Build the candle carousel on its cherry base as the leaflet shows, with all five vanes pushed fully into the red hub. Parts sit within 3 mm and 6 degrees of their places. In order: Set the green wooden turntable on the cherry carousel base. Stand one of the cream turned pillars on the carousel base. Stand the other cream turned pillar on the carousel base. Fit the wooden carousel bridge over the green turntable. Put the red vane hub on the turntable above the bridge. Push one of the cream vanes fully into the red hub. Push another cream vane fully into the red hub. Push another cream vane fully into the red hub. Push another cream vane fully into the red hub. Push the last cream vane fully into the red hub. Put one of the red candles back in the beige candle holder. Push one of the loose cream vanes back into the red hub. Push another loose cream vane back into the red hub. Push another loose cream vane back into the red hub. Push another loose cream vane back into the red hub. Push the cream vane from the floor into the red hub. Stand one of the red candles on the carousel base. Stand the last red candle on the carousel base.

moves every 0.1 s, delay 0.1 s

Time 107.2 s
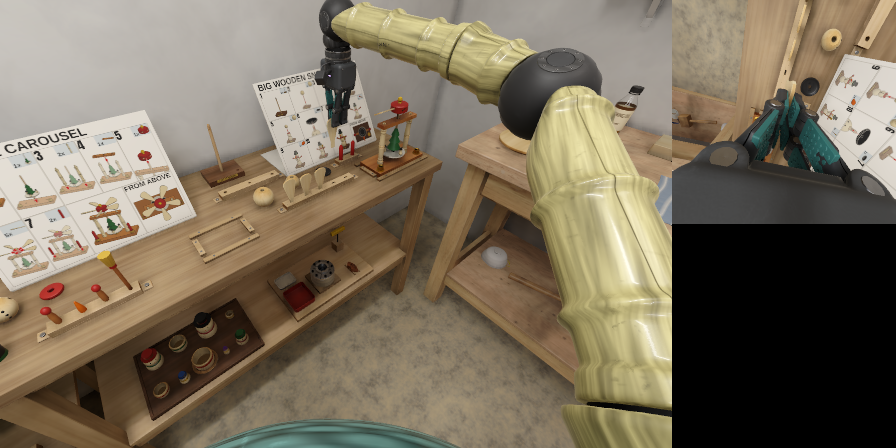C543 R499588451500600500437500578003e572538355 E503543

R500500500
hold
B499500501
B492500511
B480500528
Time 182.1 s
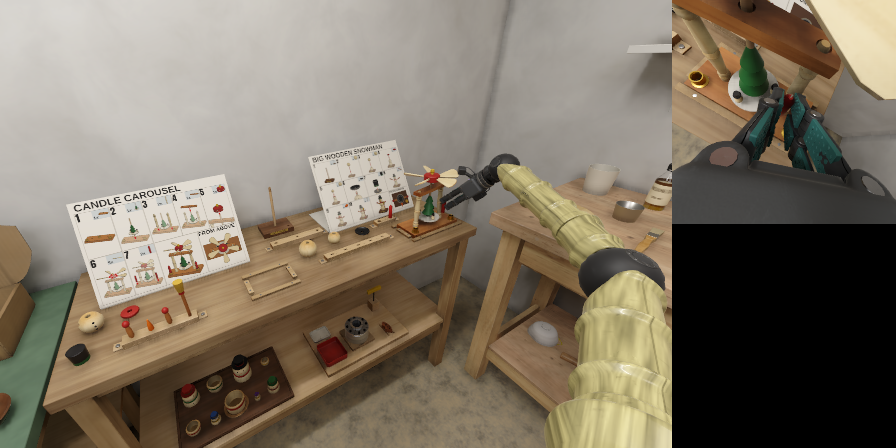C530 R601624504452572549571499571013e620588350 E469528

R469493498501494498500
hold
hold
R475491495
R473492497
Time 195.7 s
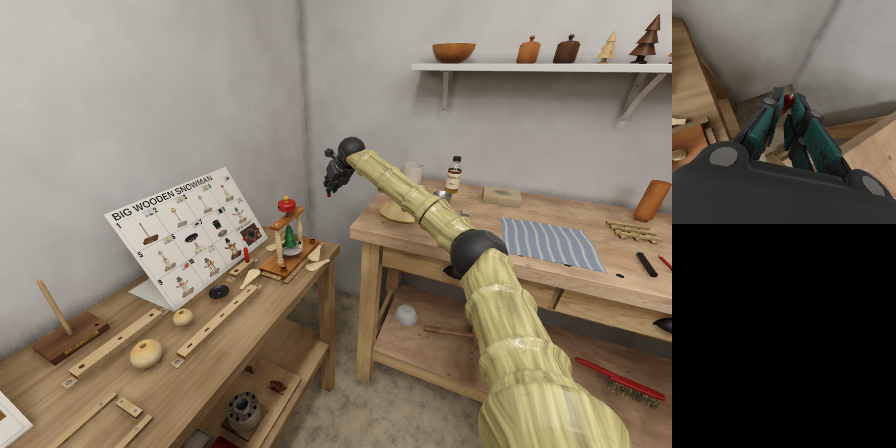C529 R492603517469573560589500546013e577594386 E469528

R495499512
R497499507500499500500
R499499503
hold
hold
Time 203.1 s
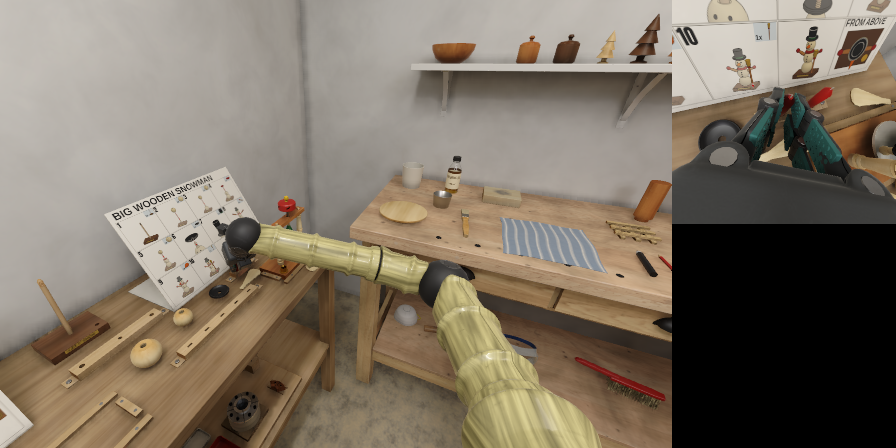C529 R422634435461574555582500557013e562614385 E469528

R500504499
hold
hold
R500500500500500500500 B500500500
hold
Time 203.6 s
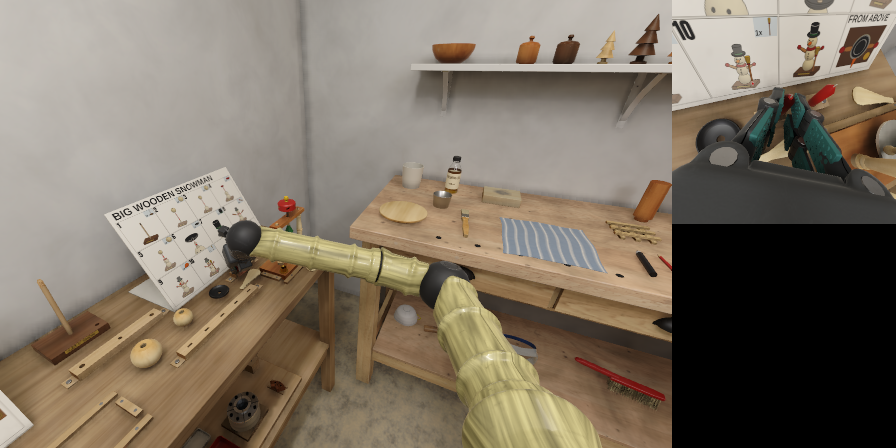C529 R422635435461573556582500557013e562615385 E469528

hold
hold
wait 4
R500500500500500500517
hold
hold
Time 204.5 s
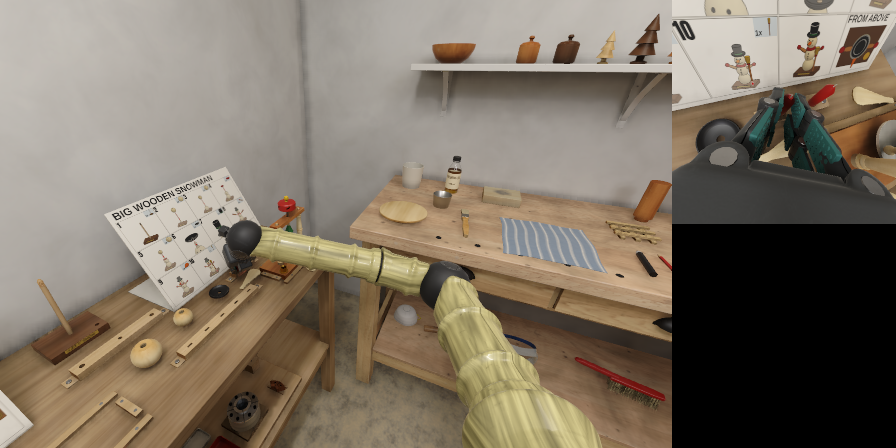C529 R422635435461573556582500557017e562615385 E469528

hold
hold
R500497497
R502494495500500499500
R505487492
R507479488
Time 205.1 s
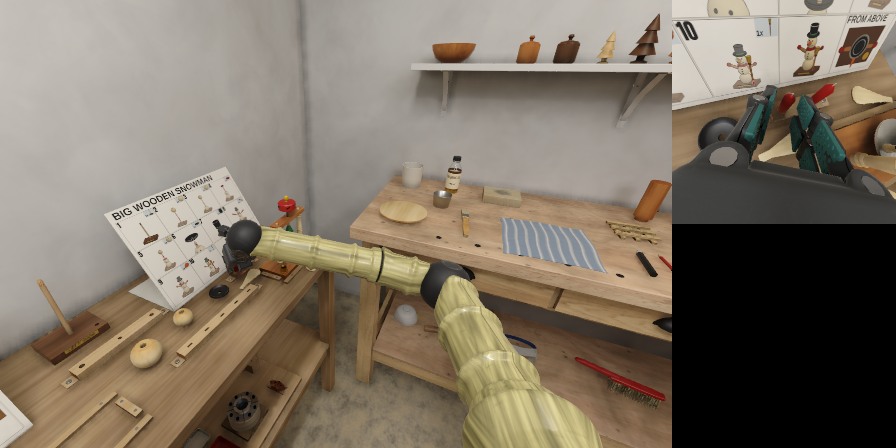C529 R422634434461573556582500557030e562614385 E469528

R508471487
R508466490e504487502
R507466492e503488502
R505470493499500500500e501488502
R504477495
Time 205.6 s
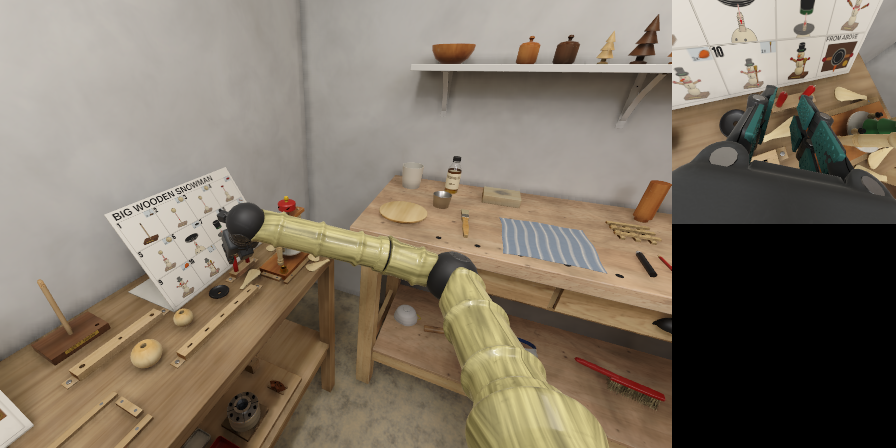C529 R427619428461573556582500557030e565608386 E469528

R503486497
R501493499
hold
hold
hold
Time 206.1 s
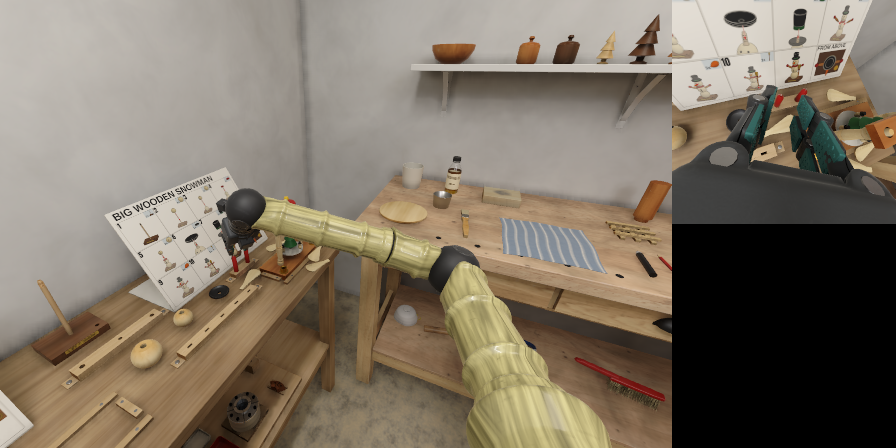C529 R428612427461574555582500557030e566605387 E469528

Re501492501
Re505480502
Re506473503
R500499499e507473502
Re506474501
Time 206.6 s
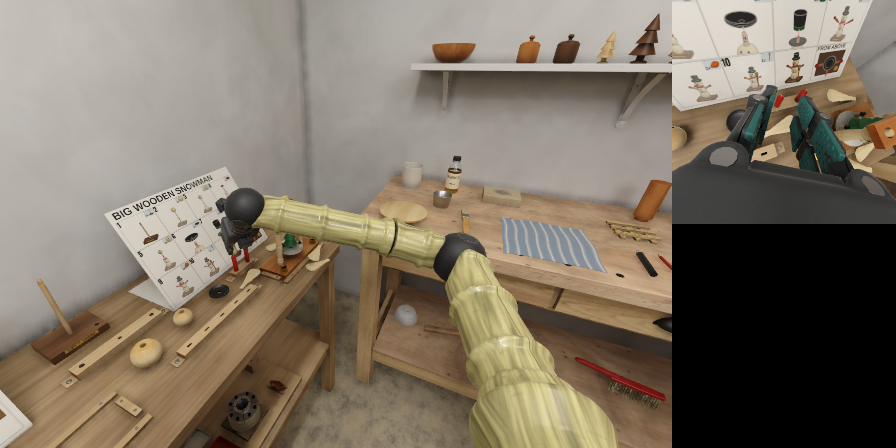C529 R428611427461574556582500557030e568596388 E469528

Re504470501
Re504473500
hold
R500498500
hold
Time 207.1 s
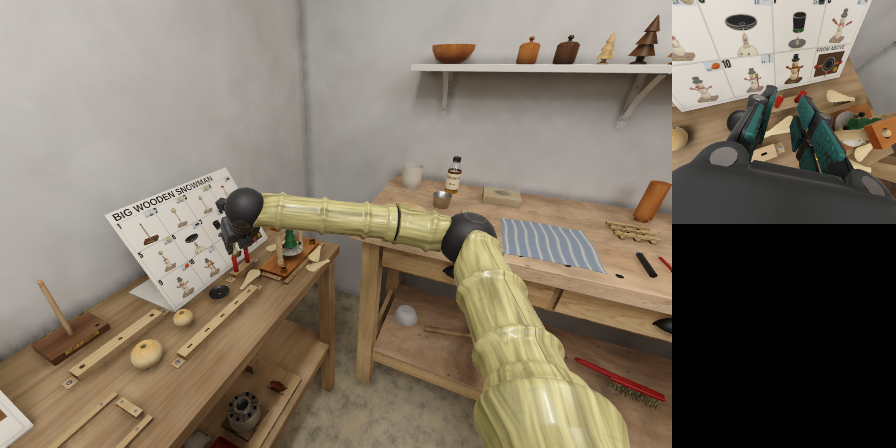C529 R428612427461574556582500557030e570585388 E469528

hold
hold
hold
hold
hold
hold
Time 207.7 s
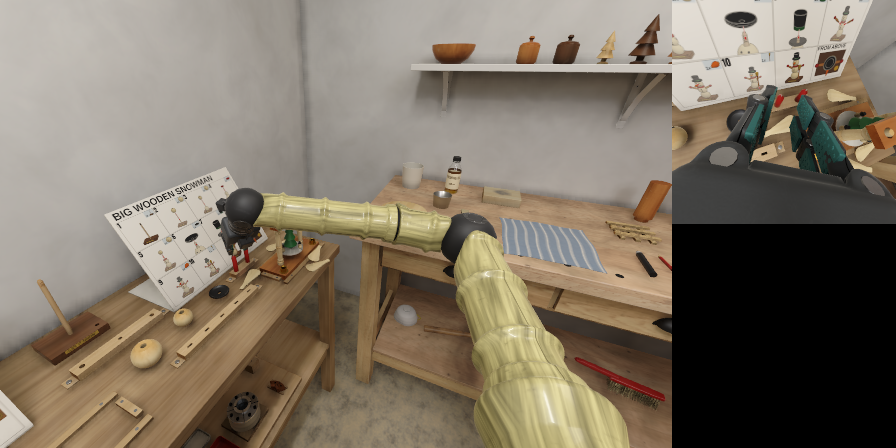C529 R428612427461574555582500557030e570585388 E469528

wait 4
R499499499
hold
hold
R500500500
hold
hold
R500500502499502500516
R500501506499505500500
R499503512498510500500
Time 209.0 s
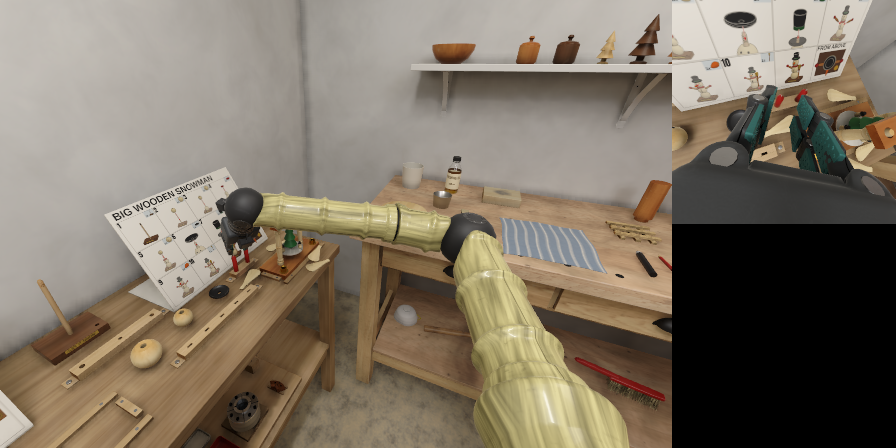C529 R428612427462574555583500556030e570585388 E469528

R498505517497514501500
R498505519496516501500
R499505520496518500500
R498504520497518500500
R498505520497518500500
